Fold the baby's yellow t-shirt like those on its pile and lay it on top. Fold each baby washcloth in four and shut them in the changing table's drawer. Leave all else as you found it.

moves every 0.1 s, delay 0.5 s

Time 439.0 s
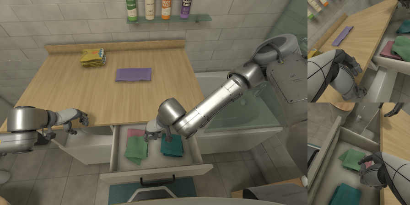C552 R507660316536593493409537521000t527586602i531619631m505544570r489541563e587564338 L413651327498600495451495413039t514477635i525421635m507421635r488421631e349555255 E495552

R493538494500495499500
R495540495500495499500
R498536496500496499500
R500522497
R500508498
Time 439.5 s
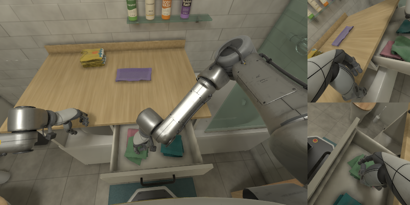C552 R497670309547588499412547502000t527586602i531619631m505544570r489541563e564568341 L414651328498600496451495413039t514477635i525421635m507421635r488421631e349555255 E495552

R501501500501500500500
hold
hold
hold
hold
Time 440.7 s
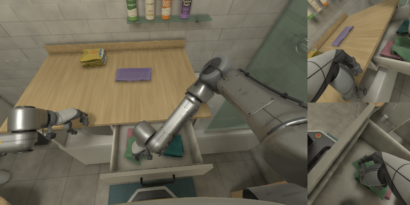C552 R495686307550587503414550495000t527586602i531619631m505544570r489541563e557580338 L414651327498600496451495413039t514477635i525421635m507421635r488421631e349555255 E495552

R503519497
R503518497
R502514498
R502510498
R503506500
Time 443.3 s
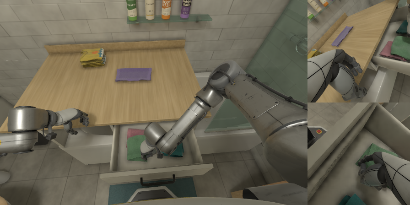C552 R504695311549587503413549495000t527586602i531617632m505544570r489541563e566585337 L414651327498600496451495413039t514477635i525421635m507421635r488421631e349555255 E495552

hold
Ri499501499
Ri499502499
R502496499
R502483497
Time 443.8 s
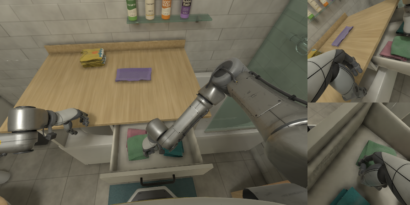C552 R507695315549587503413549495000t527586602i531617632m505544570r489541563e567583337 L414651327498600496451495413039t514477635i525421635m507421635r488421631e349555255 E495552

R503471498500500501500e505470508
R505463501500500503500e513464508
R509459505500500505500i501500500e522461506
R512456509500500506500
R514455512499500508500
R515456513499500510500
R515458513499500511500
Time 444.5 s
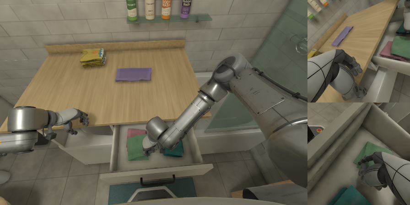C552 R507687315548588503413548495000t527586602i530619631m505544570r489541563e570574339 L414651327498600495451495413039t514477635i525421635m507421635r488421631e349555255 E495552

R515460514499500511500
R515463515499500510500
R514468514499501509500
R510478510499501507500
R505490505
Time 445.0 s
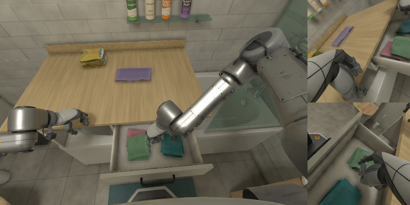C552 R512667320537593503407538495000t527586602i531619631m505544570r489541563e585559339 L414651327498600495451495413039t514477635i525421635m507421635r488421631e349555255 E495552

hold
R501501499
hold
hold
hold
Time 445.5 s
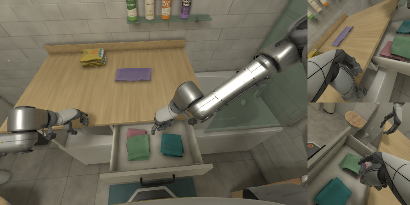C552 R517649327521598502402521495000t527586602i531619631m505544570r489541563e602544332 L414651327498600496451495413039t514477635i525421635m507421635r488421631e348555255 E495552

hold
R501502499
hold
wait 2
Rt499498502m500499499
Rt496486515i498498502m500496509r500498505
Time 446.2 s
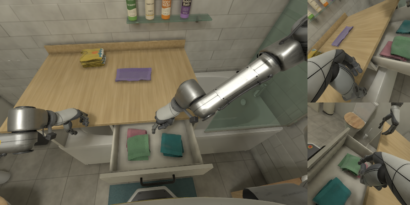C552 R518648327521598501402521495000t527586602i531619631m505544570r489541563e603543332 L414651327498600496451495413039t514477635i525421635m507421635r488421631e348555255 E495552

Rt489450533i496495503m500509540r500498528
Rt485425531i494492504m501545561r499521558
Rt487430517i496495502m501569552r498559560
Rt493455501m501551524r500575536
Rt496474495m500523503
Rm500512499
Rt499492498
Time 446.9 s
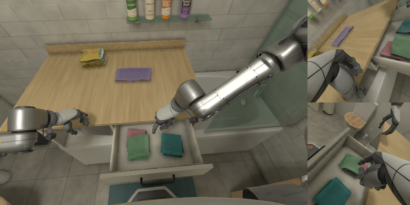C552 R518649327521598501402521495000t523570619i529617633m505540583r489537573e603544332 L414651327498600496451495413039t514477635i525421635m507421635r488421631e348555255 E495552

Rm500507500
hold
R497500503t501505501i500499500m500495501r500496500
R490498512t500504501i500502499m500499500r500495500
R484496521t500508502i499500500m500498500r500494500e472478510
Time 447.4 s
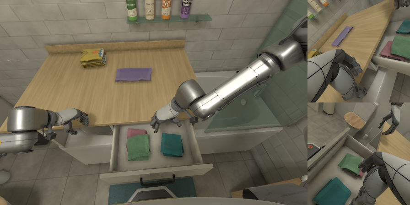C552 R518649327521598501402521495099t509493634i525610636m506606635r489612632e603544332 L414651327498600496451495413039t514477635i525421635m507421635r488421631e348555255 E495552

R480495525t500502500i500503499m500499500r500499500
R478495528501499499500t501503500i500501499m500495500r500497500
R478496530t500501499r500497500
R479496532t500502500i500499499m500496500r500495500
R481497535500500500500t500503500i501498498m500496500e453473505
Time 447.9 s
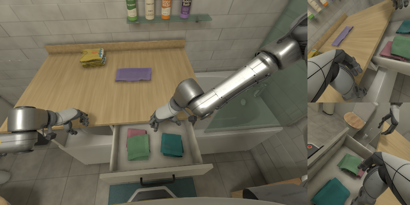C552 R516648329521598501402521495098t509493634i525606637m506610636r489610631e600542333 L414651327497600496451495413039t514477635i525421635m507421635r488421631e348555255 E495552

R483498537t501503500i501498498m500495500r500496500e458482504
R485499539i500510497m500495500e475499504
R488499539501500502500t500503500m500495500r500495500
R491500538500500504500t501503500i500509499m500496500
R493501538500500505500m500495500r500495500
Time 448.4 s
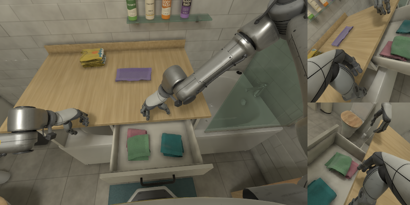C552 R505646344522598501403522494090t510498634i524602638m506605635r489604631e581531338 L414651327497600495451495413039t514477635i525421635m507421635r488421631e349555255 E495552

R493502538500500505500t501503500
R493502537501500505500t501503500m500496500r500496500
R493503535501500505500e496528502
R494503533500501505500t501503500m500496500r500496500
R495504531500501505500t501503500
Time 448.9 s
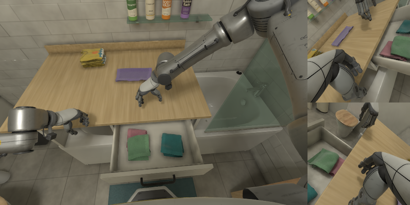C552 R497645364519598501402519494086t511503634i525612635m506598635r489598631e573534340 L414651327498600496451495413039t514477635i525421635m507421635r488421631e349555255 E495552

R497504529501500504500t501503500m500496500r500496500
R498504527501500504500t501503500
R498503519t501503500
R500502509t501503500
Rt500503500i500497501m500499500r500505500
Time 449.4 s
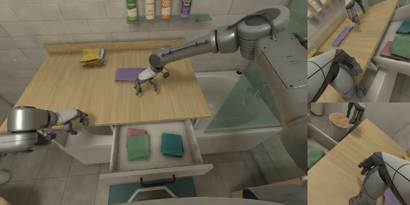C552 R493646383511599500401511494079t511507634i525612635m506592635r489593631e573550342 L414651327498600496451495413039t514477635i525421635m507421635r488421631e349555255 E495552

R501500499t500499500i500498501m501500500r499500500
Rt500501500i500495500
Ri500493500r500498500
Ri500493499
hold
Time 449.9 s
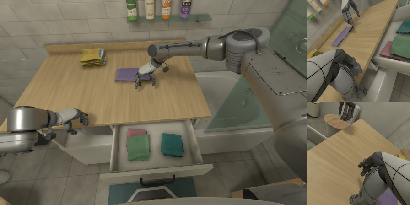C552 R491647395506600500400506494073t512511634i525612635m506589636r489589631e568561341 L414651327498600496451495413039t514477635i525421635m507421635r488421631e349555254 E495552

R500500499500500501500i500495499
Ri500492500
Ri500490500
Rt500503500i500499500m499499500
Rt500500499i501500500m499500500
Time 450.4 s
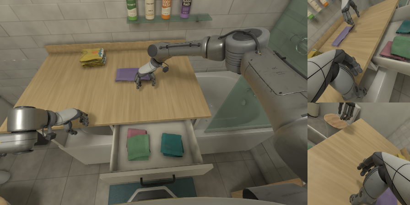C552 R491647395506600501400506494066t512513634i525601636m507588636r489590631e568561342 L414651327498600495451495413039t514477635i525421635m507421635r488421631e349555255 E495552

Rt500499500i500498500 B505502500
Ri500495500 B514507500
R501501500 B525512500
Ri500498500 B535516500
B542519500
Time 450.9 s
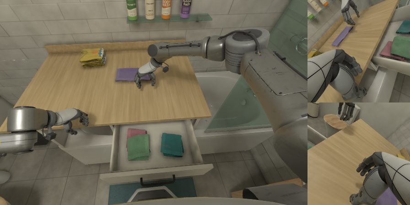C552 R490647395505600500400505494061t512513634i525592635m507588636r489590631e569561341 L414651327498600496451495413039t514477635i525421635m507421635r488421631e349555255 E495552

B547521500
B550522500
R502498497 B551522500
B548522500
B543520499
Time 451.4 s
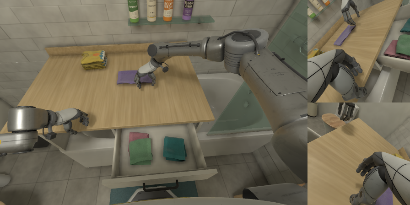C552 R490647396505600501400505494060t512512634i525589635m506588636r489590631e567562343 L413651328497600496451495413039t514477635i525421635m507421635r488421631e348555257 E495552

B537517499
B529513500
B519509501
hold
hold
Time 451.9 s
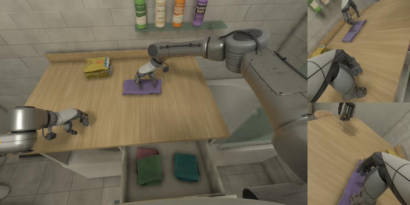C552 R491647395505600500400505494060t512512634i525589635m506588636r489590631e569561341 L414651327498600495451495413039t514477635i525421635m507421635r488421631e349555254 E495552

hold
hold
hold
hold
hold
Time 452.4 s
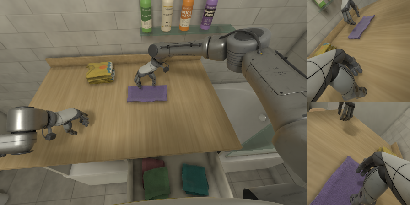C553 R491647394505600500400505494060t512512634i525589635m506588636r489590631e570560340 L414651326498600495451495413039t514477635i525421635m507421635r488421631e349555253 E495552

hold
hold
R502506497500500501500
R502513498500501502500
R502518498500501503500
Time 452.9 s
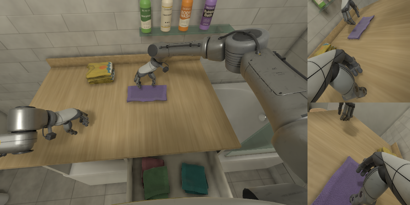C552 R490647395505600500400505494060t512512634i525589635m506588636r489590631e569561341 L414651327498600495451495413039t514477635i525421635m507421635r488421631e349555255 E495552

R502519498500501503500
R502520496
R502519497500501502500
R502518498
R501516498
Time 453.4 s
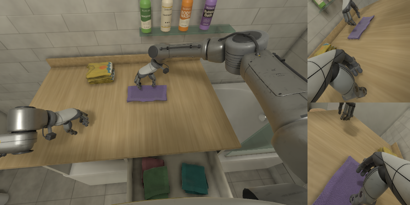C552 R491650395504600500400504495060t512512634i525589635m506588636r489590631e569563341 L414651327498600496451495413039t514477635i525421635m507421635r488421631e349555255 E495552

R501510498
hold
Rt500501500
Rm501501500
Rt500502500i500498500m501498500r500498500
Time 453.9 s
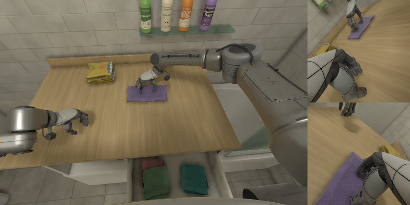C552 R491659394500600500400500496060t512512634i525589635m506588636r489590631e569571340 L414651327498600496451495413039t514477635i525421635m507421635r488421631e349555255 E495552

Rt500503500m500499500r500495500
Rt500508500i500495500m500497500r500494500
Rt501514498i499492499m500496499r500495500
R501501499t501515498i499491499m500495499r500496500
Rt501513498i500492499m500494499r500495500e496496501
Rt500508499i500494500m500494500r500494500
Rt499504500i500495500m500495500r500494500
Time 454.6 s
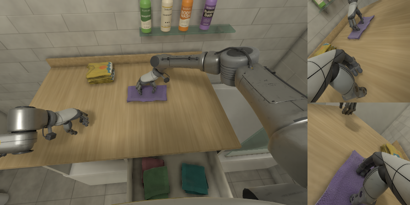C552 R491661394500600500400500496058t512513634i525588635m507588635r489588631e569573340 L414651327498600496451495413039t514477635i525421635m507421635r488421631e349555255 E495552

Rt499500500m500496500r500495500
Rt499500501m500497501r500496500
Rt499499501m500497501r500496500
Rt499503500i500497500m500497500
Rt500502500m500497500r500497500
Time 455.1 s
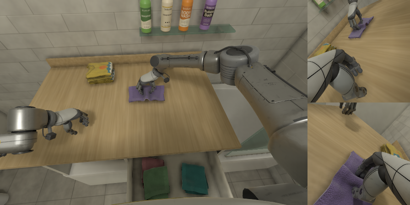C552 R491661394500600500400500496032t515530632i524577635m506580634r489579631e568572340 L414651327498600496451495413039t514477635i525421635m507421635r488421631e349555255 E495552

Rt500507498i500495499m500496499r500497500
Rt500507498i500495499m500496499
Rt500509498i500494499m500496499r500498500
Rt500506499m500497500r500498500
Rt499505499i500496500m500497500r500498500
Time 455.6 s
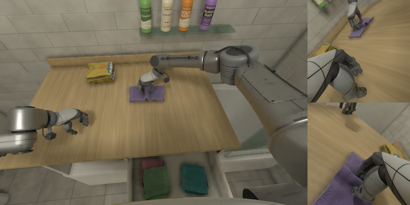C552 R491661394500600500400500496028t515531633i524574635m506576635r489572631e568572340 L414651327498600496451495413039t514477635i525421635m507421635r488421631e349555255 E495552

Rt499505499i500496500m500497500r500497500
Rt500505499m500497500
Rt500506499i499496499m500496500r500497500
Rt500506499i499496499r500497500
Rt500506498i499495498m500496499r500497500
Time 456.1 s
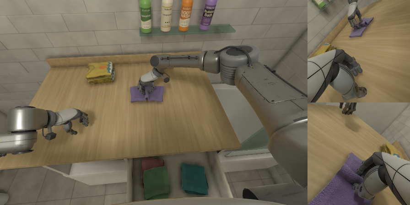C552 R491661394500600500400500496014t517539632i524567634m506570634r489569631e568572340 L414651327498600496451495413039t514477635i525421635m507421635r488421631e349555255 E495552

Rt500507498i500495499r500497500
Rt500507498
Rt500507498i500495499
Rt500507498i499494499m500497500
Rt500507498r500498499
Rt500508497m500496499
Rt500509497i500494498r500498500
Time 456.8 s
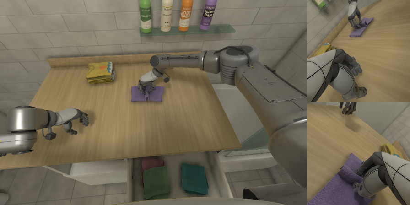C552 R491661394500600500400500496009t517541632i524565634m507566634r489563632e568572340 L414651327498600496451495413039t514477635i525421635m507421635r488421631e349555255 E495552

Rt500509497m500496499
Rt500509497
Rt500509497
Rt500509497r500498499
R501498499t500509497
R501491499t500509497
R501483499t500509497i499494498
R501478498t500509497
R501477498t500509497
R501475498t500509497
R501475497500500499500t500509497e503477502
R501474496500500498500t500509497e502474502
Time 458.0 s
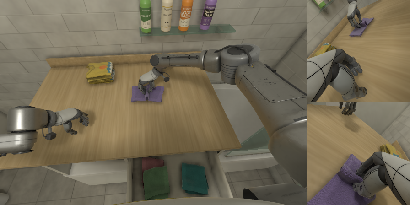C552 R491660394500600500400500496007t517540633i525563635m507564635r489561631e569571340 L414651327498600495451495413039t514477635i525421635m507421635r488421631e349555255 E495552

R502474494500500498500t500509497e502473502
R502475491500501498500t500509497e504474501
R503475490500501497500t500509497
R503477489t500509497
R503480489500500498500t500510497
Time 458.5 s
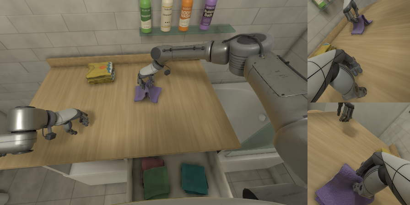C552 R491648393500600500400500496007t517540633i525563635m507564635r489560631e573562341 L414651327498600495451495413039t514477635i525421635m507421635r488421631e348555255 E495552

R503483489500501498500t500510497
R502487491t500510497
R501494495499500499500t500510497
R501499498t500510497m499496499
Rt500510497
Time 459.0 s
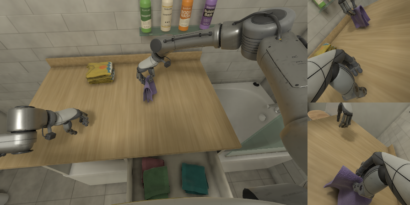C552 R492634390505600501400505497007t517540633i525563635m507564635r489560631e576548341 L414651327498600496451495413039t514477635i525421635m507421635r488421631e349555255 E495552

Rt500510497i499493498r500499500
Rt501510497
Rt501510497
Rt501511497r500499500
Rt501511497
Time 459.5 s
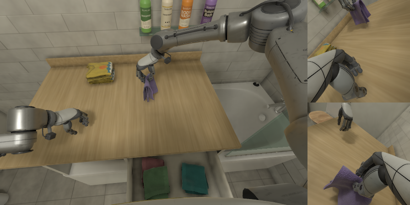C552 R492629387507600500400507498007t517540633i525563635m507564635r489560631e577543341 L414651327498600496451495413039t514477635i525421635m507421635r488421631e349555255 E495552

Rt501511496m500495498
Rt501511496i499492497r500498500
Rt501511496
Rt501511496
Rt501511496
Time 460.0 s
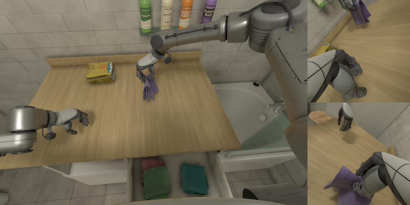C552 R492629387507600500400507498007t517541633i525563635m506564635r489560631e577543341 L414651327498600496451495413039t514477635i525421635m507421635r488421631e348555255 E495552

Rt501511496
Rt501511497i499492498
Rt501511497
Rt501511496
Rt501512496m500495498
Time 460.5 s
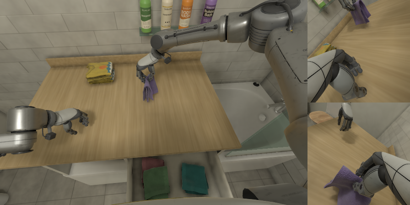C552 R492629387507600500400507498007t517541633i525563635m506564635r489558632e577543341 L414651327498600496451495413039t514477635i525421635m507421635r488421631e349555255 E495552

Rt501512496i499492497
Rt501512496
Rt501512496
Rt501512496
Rt501512496
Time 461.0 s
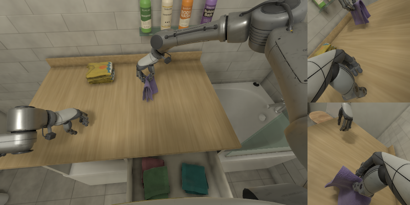C552 R492629387507600500400507498007t517540634i525563635m506563635r489558632e577543341 L414651327498600496451495413039t514477635i525421635m507421635r488421631e349555255 E495552

Rt501512496
Rt501512496
Rt501512496
Rt501512496
Rt501512496
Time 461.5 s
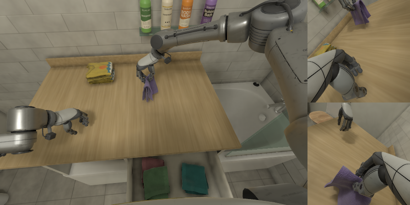C552 R492629387507600500400507498006t517540634i525563635m506563635r489558632e577543341 L414651327498600496451495413039t514477635i525421635m507421635r488421631e349555255 E495552

Rt501512496
Rt501512496
Rt501512496
Rt501512496
Rt501512496
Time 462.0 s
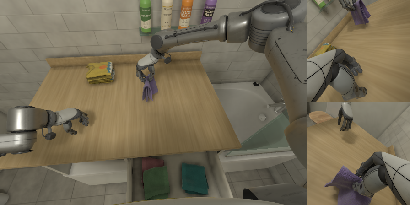C552 R492629387507600500400507498006t517540634i525563635m506563635r489558632e577543341 L414651327498600496451495413039t514477635i525421635m507421635r488421631e349555255 E495552

Rt501512496 B499500500
Rt501512496 B493497500
Rt501512496 B482492500
Rt501512496 B468487500
Rt501512496 B456482500
Rt501512496 B446479500
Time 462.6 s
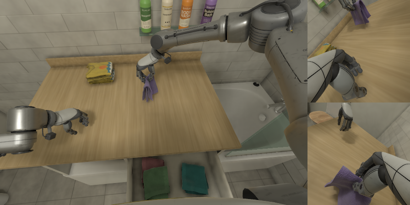C552 R492629387507600500400507498006t517540634i525563635m506563635r489558632e577543341 L414651327498600496451495413039t514477635i525421635m507421635r488421631e349555255 E495552

Rt501512496 B441476500
Rt501512496 B440476500
Rt501512496 B443477500
Rt501512496 B450480500
Rt501512496 B459483500
